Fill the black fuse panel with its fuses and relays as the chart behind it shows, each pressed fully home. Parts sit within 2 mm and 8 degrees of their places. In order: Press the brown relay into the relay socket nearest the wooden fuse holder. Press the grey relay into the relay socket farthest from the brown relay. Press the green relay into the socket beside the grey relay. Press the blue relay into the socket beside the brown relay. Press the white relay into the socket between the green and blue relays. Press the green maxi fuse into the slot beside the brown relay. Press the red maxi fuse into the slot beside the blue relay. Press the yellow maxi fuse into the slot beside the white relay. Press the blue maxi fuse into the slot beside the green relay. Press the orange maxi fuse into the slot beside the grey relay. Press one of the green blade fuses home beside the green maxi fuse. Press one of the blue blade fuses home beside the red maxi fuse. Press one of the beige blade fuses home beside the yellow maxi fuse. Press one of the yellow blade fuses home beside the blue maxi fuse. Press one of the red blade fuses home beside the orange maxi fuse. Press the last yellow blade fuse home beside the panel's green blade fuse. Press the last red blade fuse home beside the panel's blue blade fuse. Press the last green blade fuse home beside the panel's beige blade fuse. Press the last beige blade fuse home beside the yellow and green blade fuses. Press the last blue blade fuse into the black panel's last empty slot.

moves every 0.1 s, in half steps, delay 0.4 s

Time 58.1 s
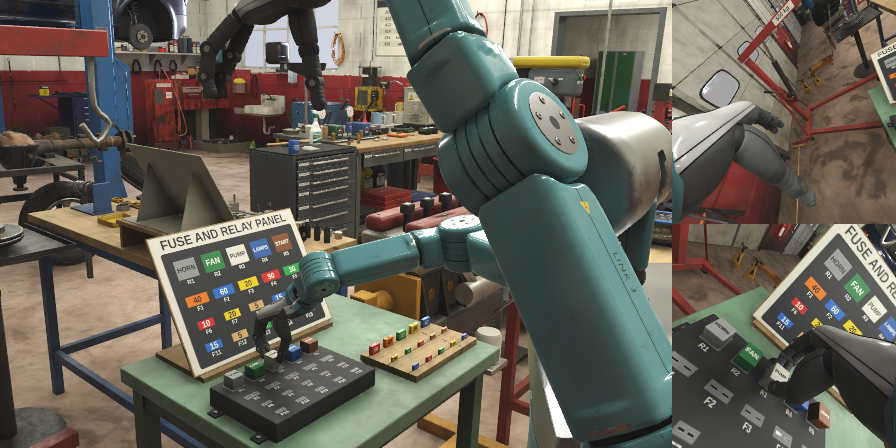C515 R471646539498600502425497566021t515529623i524565625m507565624e562584530 L482511423490600502598510481096t515512623i521394624m504394625e537521379

R503514500t502517495i499491498m499492498
R501502502t501500500i500499500m500499500
R500498500t500499500i500501500m500501500
R500494500t500499500i500502500
R503482500t500499500i500502500m500502500
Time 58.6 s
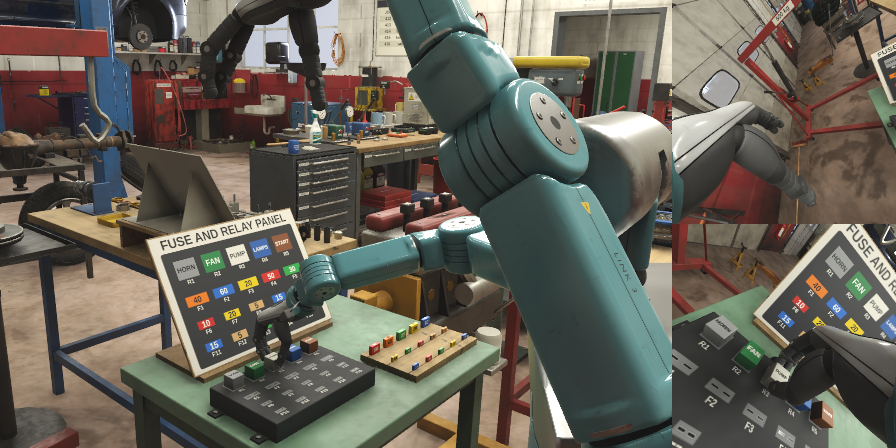C515 R471648540497600502425497566021t515529623i523565625m507565624e562584530 L482511423490600502598510481096t515512623i521394624m504394625e537521379

R509468506t500498500i500502500m500502500
R534470524t500494500i500505500m500506500
R562480545501500502500t500502501i500498501m499498501
R581492556t500504500i500498500m499498500
R586498560t501516497i499492498m499492498
